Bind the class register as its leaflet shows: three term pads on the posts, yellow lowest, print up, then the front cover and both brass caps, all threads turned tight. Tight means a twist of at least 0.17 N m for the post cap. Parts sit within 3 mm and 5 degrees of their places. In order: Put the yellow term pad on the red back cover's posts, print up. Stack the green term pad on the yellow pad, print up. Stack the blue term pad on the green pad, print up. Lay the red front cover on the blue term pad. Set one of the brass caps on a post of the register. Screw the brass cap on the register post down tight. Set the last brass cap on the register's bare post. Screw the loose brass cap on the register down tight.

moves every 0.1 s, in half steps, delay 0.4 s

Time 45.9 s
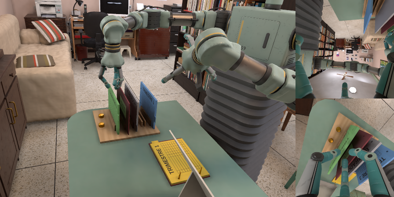C527 R471598465500600500594500533025t500479647i518510647m483510647e509533525 L541559436495550587420549467142t500604631i590448632m410448633e611553381

hold
R504502501
hold
R502498501
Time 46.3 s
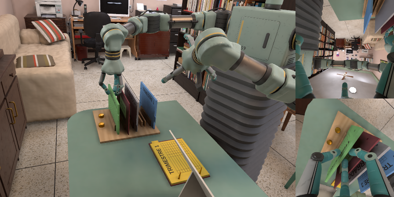C527 R471603465500600500594500533025t500479647i518510647m483510647e509536525 L541559436495550587419549467142t500604631i590448632m410448633e611553381

hold
hold
Rt500504500i496498500m504497500
R504496501t500505500
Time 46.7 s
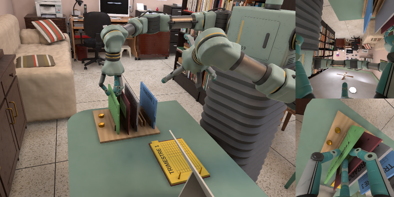C527 R471604465500600500594500533025t500479647i518510647m483510647e509536525 L541559436495550587419549467142t500604631i590448632m410448633e611553381

Rt500505500i495497500m505497500
Rt500505500i495497500m505497500
Rt500505500i495497500m505497500
Rt500503500i495497500m505497500
Rt500500499i495497499m501499499
Ri494496499
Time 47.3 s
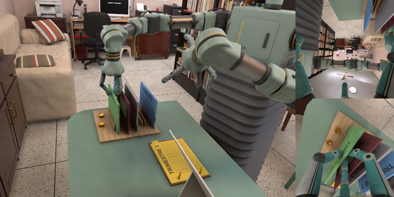C527 R471604465500600500594500533015t500484647i514508647m487508647e509536525 L541559436495550587419549467142t500604631i590448632m410448633e611553381

Rt500500499i494496499m499500499
Ri495496499
Rt500507497i494495495m507496496
Rt500516492i484489487m518489488
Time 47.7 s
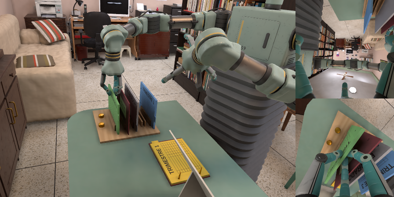C527 R471604465500600500594500533010t500485647i510506647m490507647e509536525 L541559436495550587419549467142t500604631i590448632m410448633e611553381

Rt500524486i475484477m527484479
Rt500525485i474483477m525485480
Ri475483478m525485480
Rt500523486
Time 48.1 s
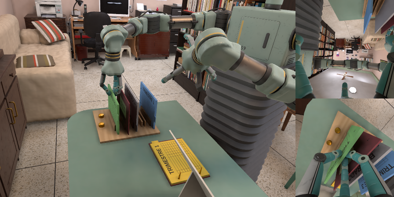C527 R471604465500600500594500533006t500484647i506505647m491505645e509536525 L541559437495550587419549467142t500604631i590448632m410448633e611553381

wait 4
R504494501
hold
Ri474484477
hold
hold
R502490501
R502482501
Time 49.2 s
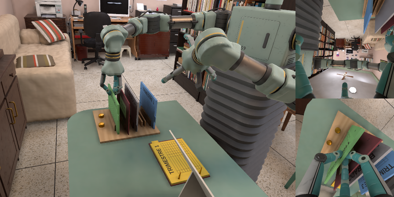C527 R471604465500600500594500533002t500486646i505504645m494504644e509536525 L541559436495550587420549467142t500604631i590448632m410448633e611553381

R505466503
R505448503
R504422501
R504396501
R504374501
R506360500
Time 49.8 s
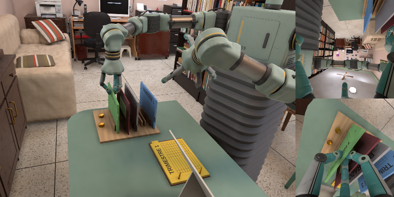C527 R471602465500600500594500533002t500486646i505504645m494505644e509534525 L541559436495550587420549467142t500604631i590448632m410448633e611553381

R509356502498496499500
R516360504496492499500
R527370506491486498500
R538384509486478496500
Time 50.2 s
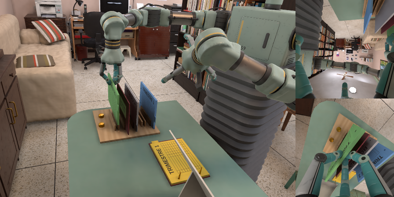C527 R470587465500600500594500533002t500486646i505504645m494505644e509524526 L541559437495550587420549467142t500604631i590448632m410448633e611553381

R550400512482470495500
R557414514479464494500
R563428514477460492500
R565436516475458493500
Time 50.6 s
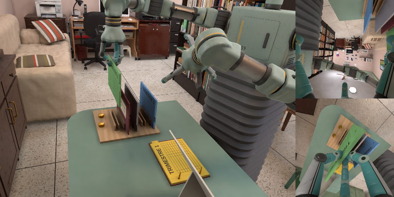C527 R472566465500600497593501537002t500486646i505504645m494505644e510513528 L541559436495550587419549467142t500604631i590448632m410448633e611553381

R567446515474456491500
R567452515472456492500
R567460515474456491500
R567468513472456492500
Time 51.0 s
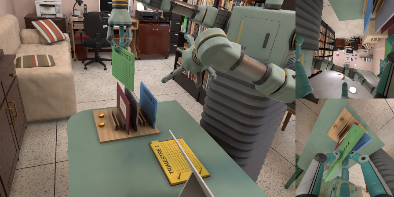C527 R481554467505599487584503553002t500486646i505504645m494505644e511509538 L541559437495550587419549467142t500604631i590448632m410448633e611553381

R567476513475456493500
R567482513475456493500
R565490514474458491500
R565496514472458492500 L504498501
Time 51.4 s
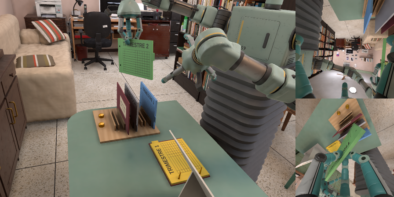C527 R491547469513596475570509571002t500486646i505504645m494505644e511510546 L541559437495550587420549467142t500604631i590448632m410448633e611553381

R565506514472456492500 L505500509
R565512514472456492500 L504504520
R566520511474456491500 L504512541
R566526511474458491500 L503520560500502500500
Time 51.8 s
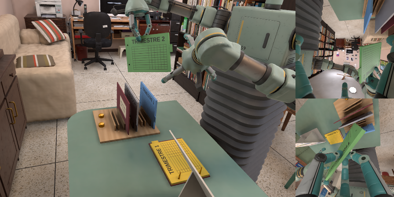C527 R500545470523591467553517583002t500486646i505504645m494505644e511514553 L541559437495550587419549467142t500604631i590448632m410448633e611553381

R566534511474458491500 L502524575
R564542512474456491500 L502526581
R564550512474456491500 L503522570
R564556512473458494500 L503516551
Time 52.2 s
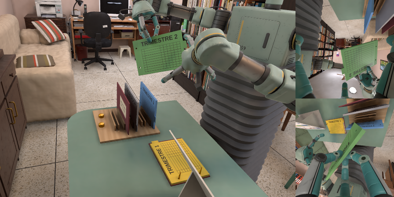C527 R510547472536585461533527590002t500486646i505504645m495505644e511520559 L541561440495550587420550467142t500604631i590448632m410448633e610556383

R560556511475460493500
R553552509477466494500 L504502513
R542542506484474495500
R530530503488482495500
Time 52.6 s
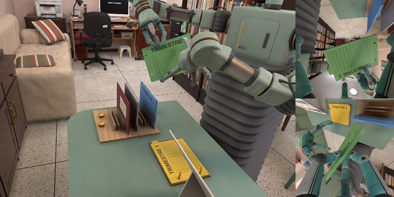C527 R520554474548578460513539591002t500486646i505504645m495505644e512527563 L541565451496550587419550468142t500604631i590448632m410448633e608561387

R520516502
R511506503498494499500
hold
hold
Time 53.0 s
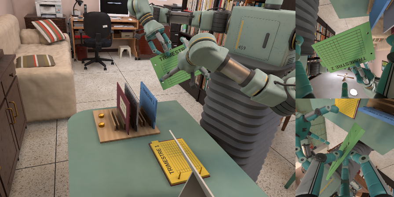C527 R528562475557572461499548587002t500486646i505504645m495505644e513533565 L541566454496550587419550468142t500604631i590448632m410448633e608561387

hold
R504496499
hold
hold
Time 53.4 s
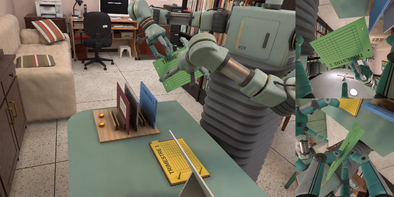C527 R529564476559571462496550586002t500486646i505504645m495505644e513534565 L541566454496550587419550468142t500604631i590448632m410448633e608561388

hold
hold
R504498499
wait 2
L504500505499500502500
L502506514500500506500
L499516530502502512500
L495526545503502516500
L495532558505504517500
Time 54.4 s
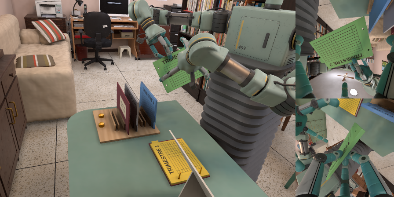C527 R529564475559571462496550587002t500486646i505504645m495505644e513534565 L541566454496550587419549468142t500604631i590448632m410448633e608561388

L494534562505502517500
L495532558
L496526549
L498518536
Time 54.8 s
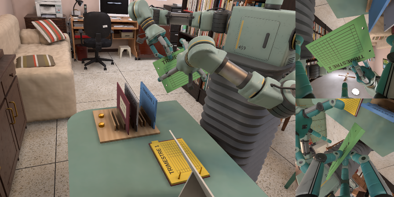C527 R529564475559571462496550587002t500486646i505504645m495505644e513534565 L540569460494549587416544469142t500604631i590448632m410448633e607566390

L501510523501500502500
L504504513
Le495506510
hold
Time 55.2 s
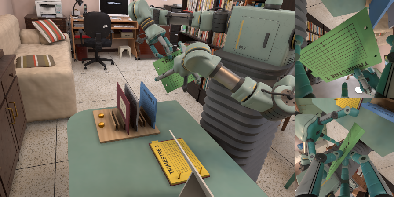C527 R529564475559571462496550587002t500486646i505504645m495505644e513534565 L539574468492547588413540470142t500604631i590448632m410448633e606571394

hold
hold
hold
Lt500497503i496503503m504502503
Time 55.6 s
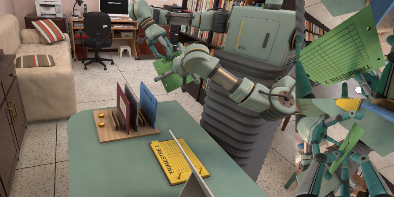C527 R529564475559571462496550587002t500486646i505504645m495505644e512534565 L539575470492547588413540471142t500604631i590448632m410448633e606572396

Lt500489509i489507508m511506508
Lt500489509i489506508m511506508
Lt500488508i491505507m509505507
Lt500496503i497502503
Lt500501499i502499499m501500501
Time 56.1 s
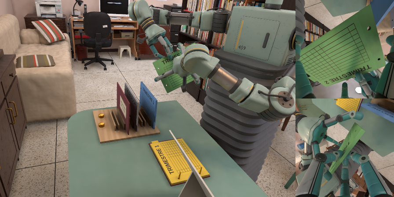C527 R529564475559571462496550587002t500486646i505504645m495505644e513534565 L539575470492547588413540471142t500600634i587450635m413450635e606573396

Lt500498501i496503502m505503502
Lt500493503i489506505m510506505
Lt500489505i485509507m514508506
hold
Lt500490504i487507506
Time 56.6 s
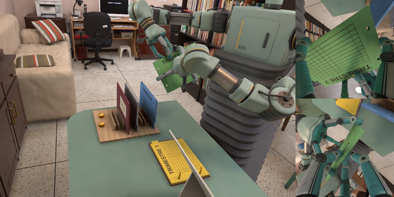C527 R529564475559571462496550587002t500486646i505504645m495505644e513534565 L539575470492547588413540471142t500593640i580454640m421454641e606573396

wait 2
Rt500512494i486491490m513492491
Rt500501500i499500500m501500500
Rt500498500i501501500m499501500
Rt500497500i502501500m498501500
R504498499t500496499i503501499m497501499
Rt500494500i509504500m493503500
Rt500496500i511504500m491503501
Rt500499501i510504501m490503502
Ri505501501m494501502
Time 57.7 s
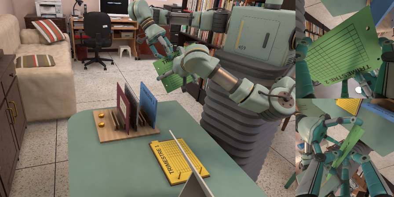C527 R529564475559571462496550586008t500484646i507507646m493507645e513534565 L539575470491547588413540470142t500591641i579455641m422455641e606573396

Rm498501501
hold
Rt500499500
hold
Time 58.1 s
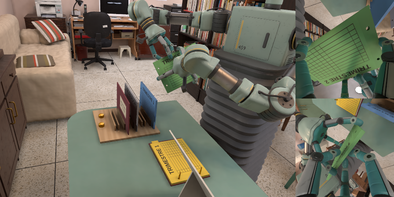C527 R529564475559571462496550586024t500479647i517511646m484510646e512534565 L539575470492547588413540470142t500591641i579455641m422455641e606573396

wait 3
R499492502
R494484506
R483474513500502500500 L503498497498498499500
R476466518502504501500 L504500493497496497500i486506506m511507505
R472468519505510503500 L505504482492490494500
R474476516509518503500 L507510469488484489500
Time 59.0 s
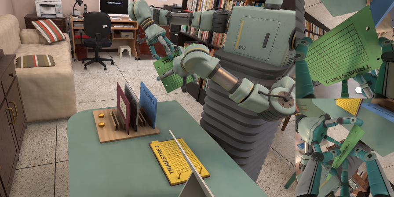C527 R529564475559571462496550586025t500479647i518510647m483511647e513534565 L539575470492547588413540470142t500591641i579455641m422455641e606573396

R476492511516526505500 L509514453483476484500
R483504505521534506500 L510518443480470481500
R486514502523538508500 L509518434477466478500
R489520499525542507500 L510518430476464476500
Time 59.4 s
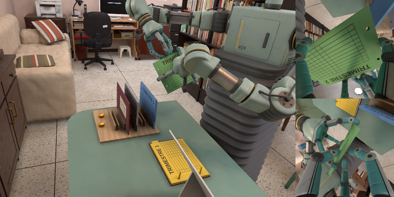C527 R525559478558572461498549587025t500479647i518510647m483511647e513531567 L539576468490549587415541467142t500591641i579455641m422456641e607572394

R489522499525544507500 L510518430473464475500m512505505
R489524499525544507500 L510518428473462475500
R489524499526544509500 L510516428473462475500
R489524499526542509500 L510516430473462475500
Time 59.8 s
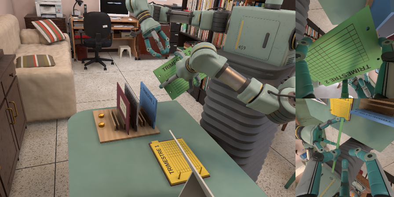C527 R521560479549578460512540591025t500479647i518510647m483511647e514530568 L539579459483559579426544450142t500590641i579455641m422456641e612569388

R491522497526542509500 L510514428473462475500
R491522497525542507500 L508516431474464477500
R491522497525544507500e494488479 L508516429474464477500
R489524497525544507500 L508520431473464475500
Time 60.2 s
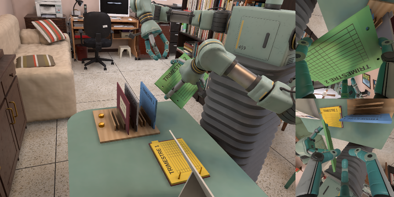C527 R518565479536585461532528590025t500479647i518510647m483511647e514529569 L540583448477572565444545431142t500590641i579455641m422456641e615564383

R489524497526544509500 L508520429473462475500
R489524497528544508500 L510522430473462475500
R491524497528544508500 L508524431473462475500
R491522497528544508500 L508528431473464475500
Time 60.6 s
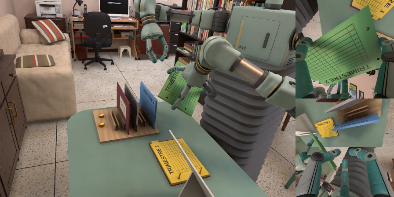C527 R516569479525591466552517584025t500479647i518510647m483511647e513528567 L541586437476583550464540416142t500590641i579455641m422456641e616558379

R491522497526542509500 L508534429473464475500
R489524497526542509500 L508538429473464475500
R489524497525542507500 L506548429474462477500
R489524497525544507500 L506560431472462477500
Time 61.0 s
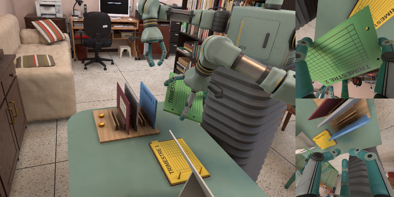C527 R514573478514596475569508571025t500479647i518510647m483511647e512527562 L542591426480592533488531406142t500590641i579455641m422456641e616553378

R489522497525542507500 L507570433474464477500t500491504i487507506m512504505
R491520497523538508500 L506578438477468478500
R493516496519530507500 L507570448480472481500
R495512497514522504500 L505556463485480486500
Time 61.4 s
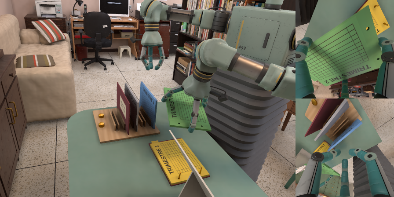C527 R511577478506599486584503555025t500479647i518510647m483511647e510526556 L542598414487598517510518402142t500590641i579455641m422456641e614550378

R499506498509514503500 L506536477489486493500
L505518488
R502498501
hold
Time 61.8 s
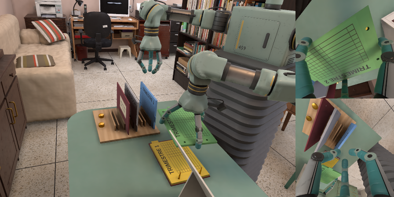C527 R509581478501600497593500538025t500479647i518510647m483511647e509525550 L543609404497600503528504404142t500590641i579455641m422455641e611551381

hold
hold
hold
hold
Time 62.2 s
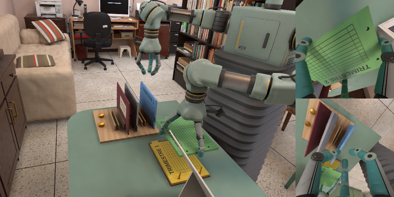C527 R509582478500600500594500533025t500479647i518510647m483511647e509525549 L543613402500600500532500405142t500590641i579455641m422455641e611552381

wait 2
L503486503
L502472506
L502446512
L501420518
L503396530e482444501
L503382543e473438508
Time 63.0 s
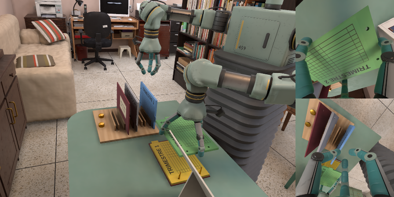C527 R508582478500600500594500533025t500479647i518510647m483511647e509525549 L543612402500600500532500405142t500590641i579455641m422455641e611552381

L503384564i485507506
L502394583
L502418604
L503442618
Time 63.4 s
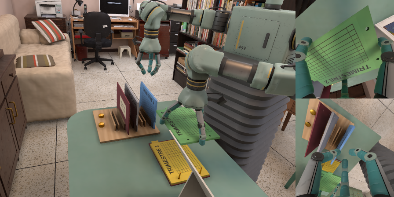C527 R509582478500600500594500533025t500479647i518510647m483511647e509525549 L543599406499600499532500405142t500590641i579455641m422455641e609544381

L503468633501502498500
L504486637
L504494630
L503496614
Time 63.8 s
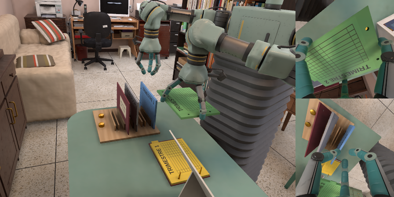C527 R509582478500600500594500533025t500479647i518510647m483511647e509525549 L543585420499600499532500405142t500590641i578455641m422455641e603536385

L503496587
L503494560
L504494534
hold
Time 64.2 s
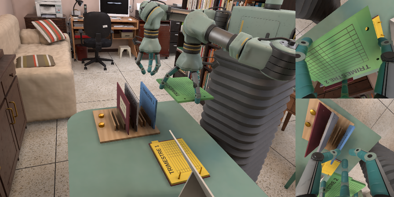C527 R508582478500600500594500533025t500479647i518510647m483511647e509525549 L543584441500600500531499405142t500590641i578455641m422455641e594537394

hold
hold
hold
hold
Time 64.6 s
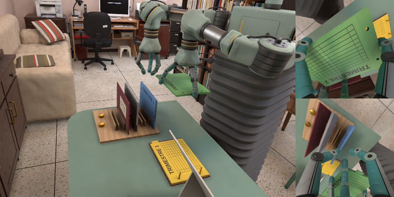C527 R508582478500600500594500534025t500479647i518510647m483511647e509525549 L543584448501600500532500405142t500590641i578455641m422455641e591537399

hold
L508500491
L512506478
L521518454
L530530428
L540544404
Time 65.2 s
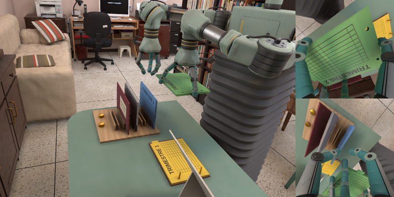C527 R508582478500600500594500534025t500479647i518510647m483511647e509525549 L543584448500600500531500405142t500590641i578455641m422455641e591537399

L545556386501498502500
L543566380
L539576380
L525586388
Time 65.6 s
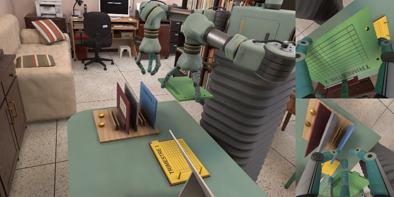C527 R508582478500600500594500533025t500479647i518510647m483511647e509525549 L546588439500600500531500405142t500590641i578455641m422455641e597540392

L510594401e554562473
L489604422e528564496
L469608445t499493503e503566518
L452602473
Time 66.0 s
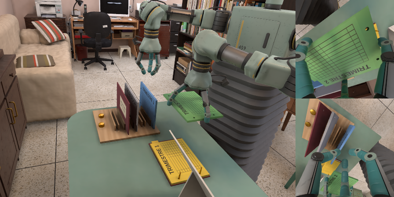C527 R509582478500600500594500533025t500479647i518510647m483511647e509525549 L551599421500600500532501405142t500590641i578455641m422455641e609547381

L444590496
L450566507499498502500
L464544513
L480522510
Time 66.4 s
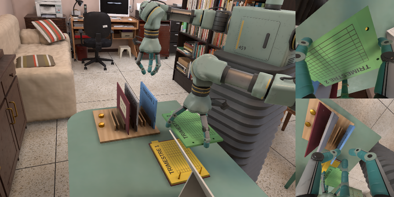C527 R509582478500600500594500533025t500479647i518510647m483511647e509525549 L548616411500600501532501405142t500590641i578455641m422455641e612557382

hold
hold
L502498499
hold
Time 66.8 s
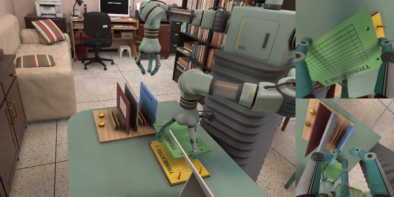C527 R508582478500600500594500534025t500479647i518510647m483511647e509525549 L541625412500600500533500406142t500590641i578455641m422455641e608562388

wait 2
L502496493
L502496485
L500498466502500499500t499493503i484507507
L500498452502502499500
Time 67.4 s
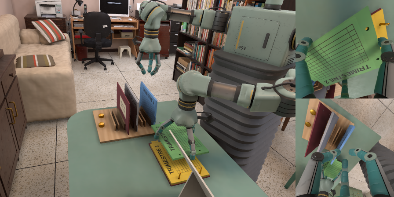C527 R508582478500600500594500534025t500479647i518510647m483511647e509525549 L540626412499600500533500406142t500590641i578455641m422455641e607562388

L501500441
L502502443
L502504451
L502506464
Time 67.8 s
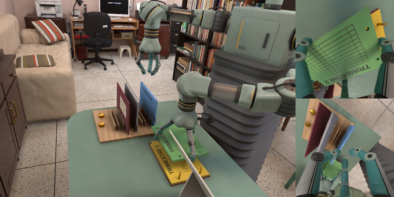C527 R508582478500600500594500533025t500479647i518510647m483511647e509525549 L540626408500600500533500406142t500590641i578454641m422455641e608561387

L503508476500500500500
L502508487t499493503i485507506m513505505
L504510493t499493503
L503510497t499493503
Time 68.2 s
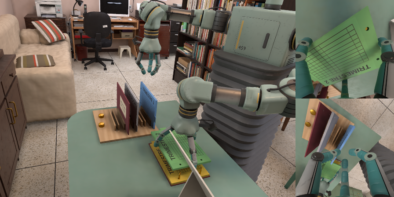C527 R508582478500600500594500534025t500479647i518510647m483511647e509525549 L540627400500600501532501405142t500590641i578454641m422455641e609561386

L504510499t499493503
L504510499t499493503
L504508499t499493503
Lt498493503
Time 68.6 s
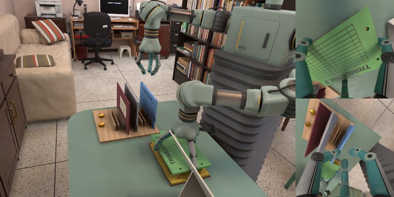C527 R508582478500600500594500534025t500479647i518510647m483511647e509525549 L540629399500600501532501405142t500590641i578454641m422455641e609562386

L502502501t498493503
Lt498493503m514505506
Lt498493503
Lt498493503
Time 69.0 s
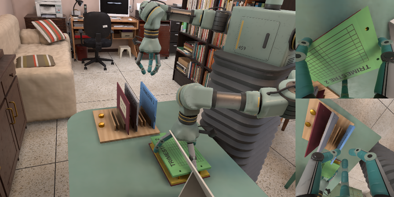C527 R508582478500600500594500533025t500479647i518510647m483511647e509525549 L540631398500600501532501405142t500590641i578454641m422455641e609563387

Lt498493503
Lt498493503
Lt498493503
L504498501t498493503
L504502501t498493503
L504508501t498493503
L504514499t498493503
L502518499t498493503
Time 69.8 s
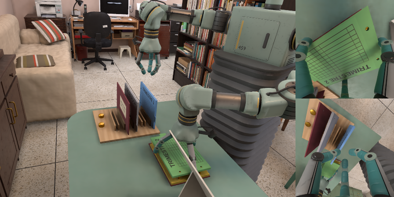C527 R508582478500600500594500533025t500479647i518510647m483511647e509525549 L540631399500600501532501405142t500590641i578454641m422455641e609563387

L502520499t498493503
L502518501t498493503
L502512501t498493503
Lt498493503
